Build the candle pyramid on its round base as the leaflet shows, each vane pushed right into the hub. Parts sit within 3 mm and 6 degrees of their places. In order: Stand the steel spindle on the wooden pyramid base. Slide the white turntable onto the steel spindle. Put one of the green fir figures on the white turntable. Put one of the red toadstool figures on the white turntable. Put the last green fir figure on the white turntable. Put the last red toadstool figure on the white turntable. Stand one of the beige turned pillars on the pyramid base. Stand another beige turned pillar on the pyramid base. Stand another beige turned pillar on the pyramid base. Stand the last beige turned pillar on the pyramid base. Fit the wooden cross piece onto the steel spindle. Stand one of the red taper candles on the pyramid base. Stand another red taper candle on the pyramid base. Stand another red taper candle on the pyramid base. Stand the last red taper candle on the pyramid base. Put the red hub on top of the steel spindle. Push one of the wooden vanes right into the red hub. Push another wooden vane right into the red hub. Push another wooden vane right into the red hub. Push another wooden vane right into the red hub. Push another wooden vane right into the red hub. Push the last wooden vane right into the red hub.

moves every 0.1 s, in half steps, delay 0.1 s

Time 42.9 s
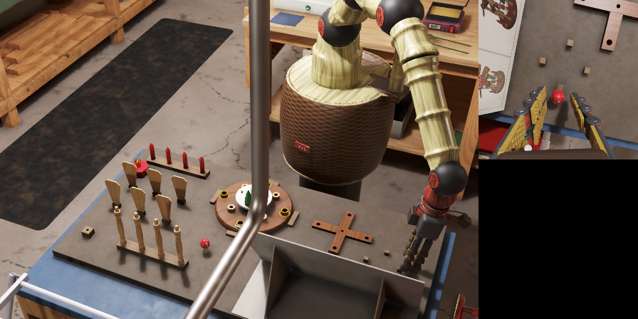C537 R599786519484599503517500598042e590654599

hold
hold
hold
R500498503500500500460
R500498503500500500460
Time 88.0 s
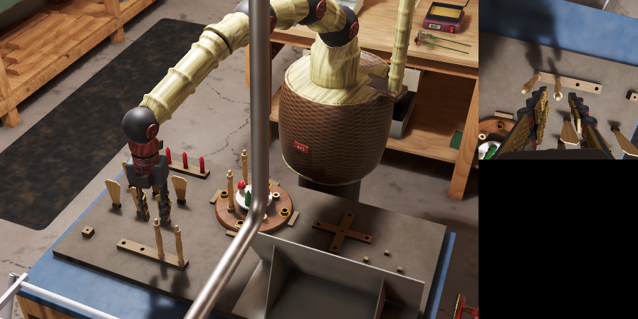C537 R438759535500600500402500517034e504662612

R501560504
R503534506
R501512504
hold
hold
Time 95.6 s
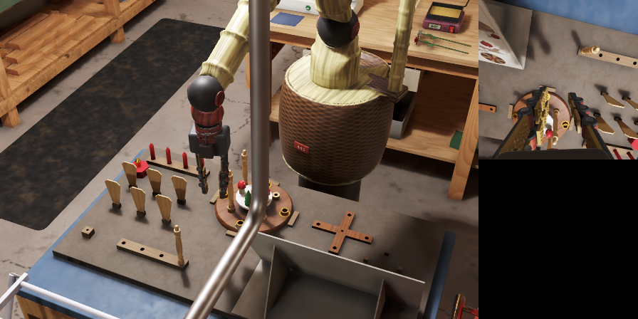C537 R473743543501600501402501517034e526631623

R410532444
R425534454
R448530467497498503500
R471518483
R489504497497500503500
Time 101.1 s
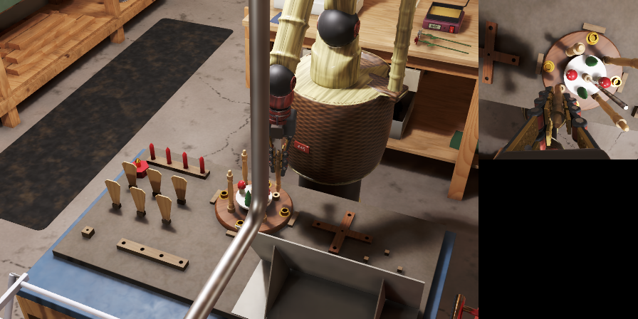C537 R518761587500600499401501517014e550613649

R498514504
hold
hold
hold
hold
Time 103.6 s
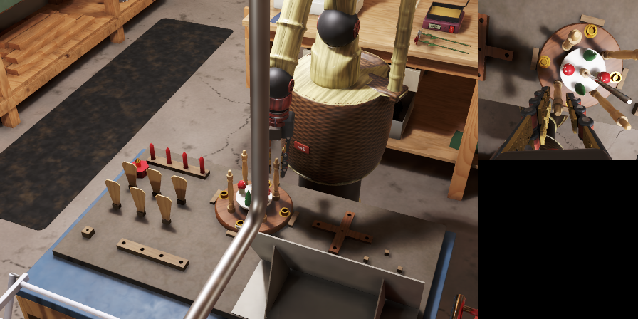C537 R517763589500600500402500517027e550613650

R524424476501508499500
R543458455500510500500
R561504439500512500500
R569542434501512499500
R569558431501512499500
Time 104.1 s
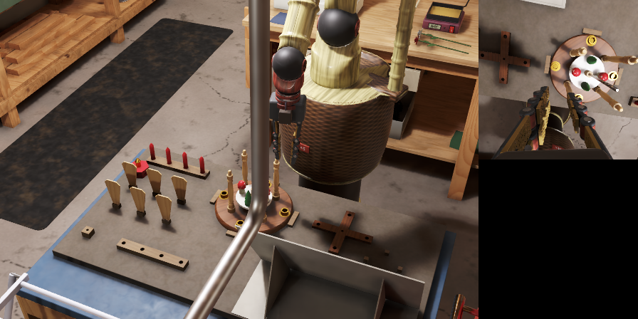C537 R525748581499600500403499523034e555609653

R566564436499512499500
R565566440497512500500
R563568442497512500500
R563570442499512499500
R562572440497512497500
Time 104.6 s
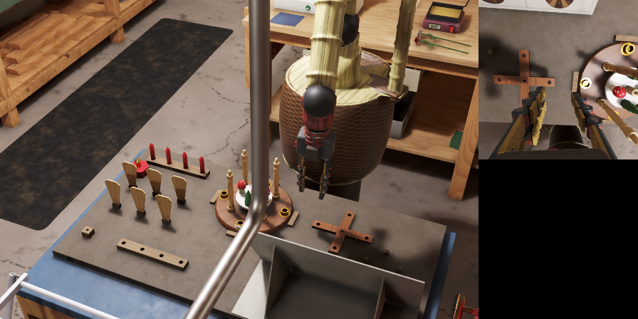C537 R542764564499600501406498534044e558619634

R562574440496512498500
R555564447497510500500
R543548461
R526528476
hold
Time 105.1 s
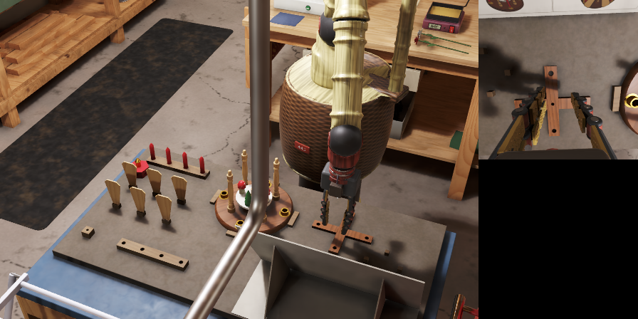C537 R556780550499600502409499542044e563632617

hold
R500496503
hold
R501498501
R500502503
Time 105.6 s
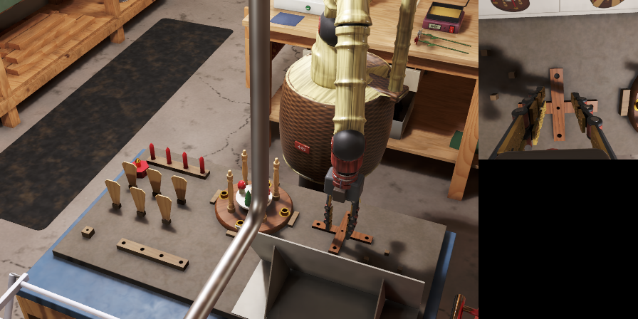C537 R558783548500600501409499542044e563634615

R500524503499502499500
R500548503
R501550504
R501532501
R500510503
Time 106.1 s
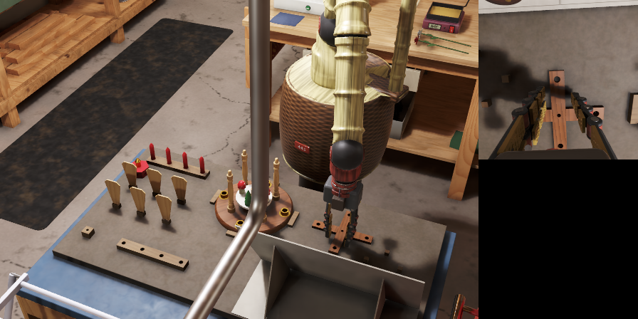C537 R558791548500600501410500543044e563639612

R500500503
hold
R500496503499500501460
R500496503499500501460
R500496503500500500460
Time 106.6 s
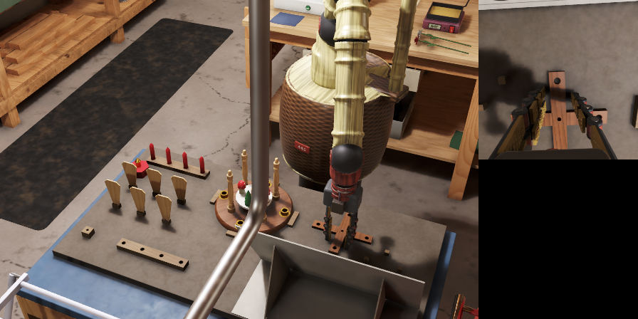C537 R558793548500600500410500543044e563640611

hold
hold
R500496503499500499462
hold
hold
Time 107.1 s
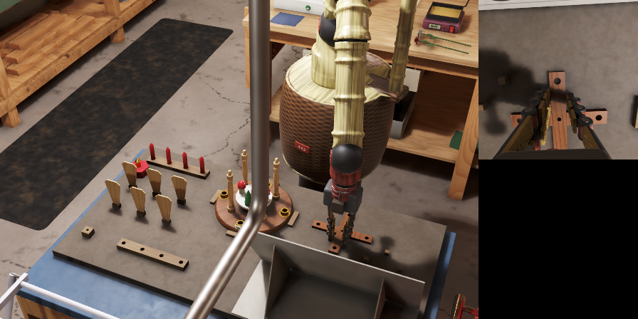C537 R558793548500600500410500543026e563640611

hold
hold
R500492503
R500476503
R500450503500498500500
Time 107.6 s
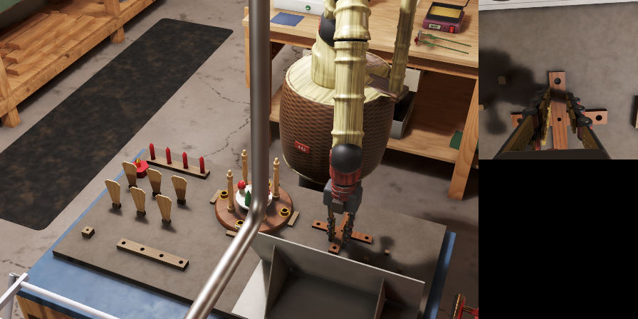C537 R558793548500600500410500543025e563640611

R493418507500486500500
R483394511500476500500
R467386517500470500500
R452392525501470501500
R441400533503468500500
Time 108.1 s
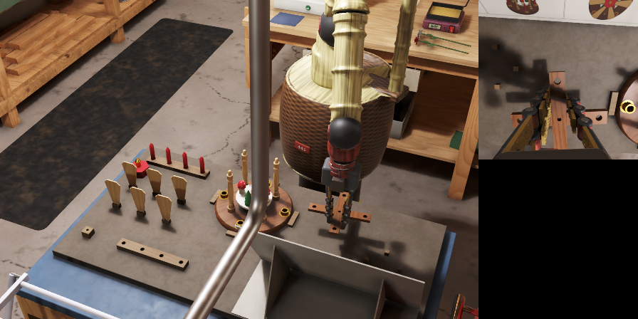C537 R555773549500600499405501530025e562627622

R433406534503468500500
R426412538503468500500
R420418541501470501500
R413426545501470501500
R410432547501468501500
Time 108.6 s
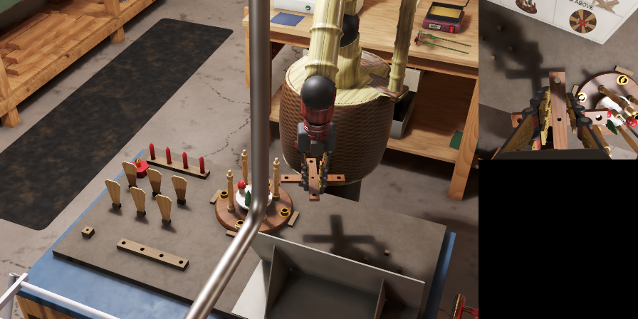C537 R540752557501600499400501505025e557615638

R406442551501468501500
R402446550501470501500
R400454551501470501500
R403464548501470501500
R431490537501478501500
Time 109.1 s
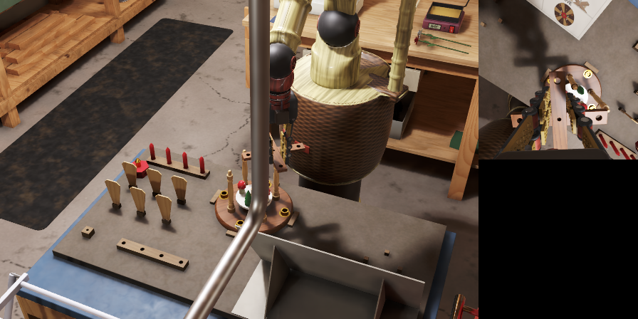C537 R514736569501600499403501476025e551609649

R462514521
R488520508503496503500
R497508503
hold
R500496506
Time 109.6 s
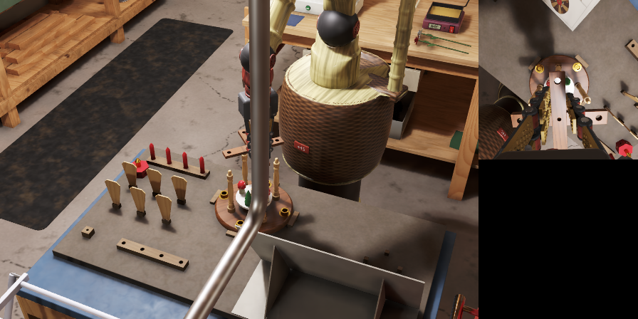C537 R505737574500600500406500465025e548610650

hold
hold
R499502501
R499508501
R498516504
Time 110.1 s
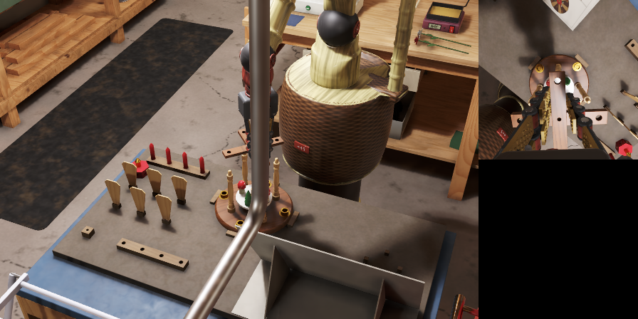C537 R504737574500600500406500466025e548610650

R500518506
R500512506
R500502503
hold
hold
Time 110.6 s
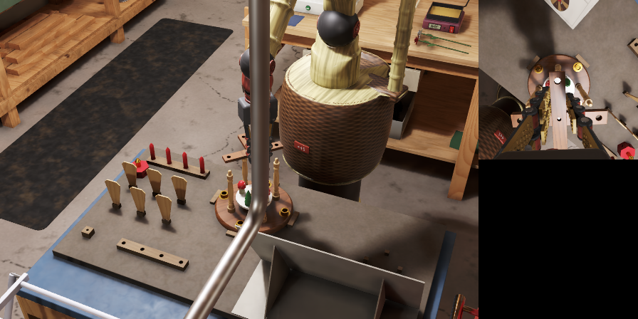C537 R504741574500600500406500466025e547611648

R500514503
R500530503
R500540503
R499536501
R501530504
R501524504
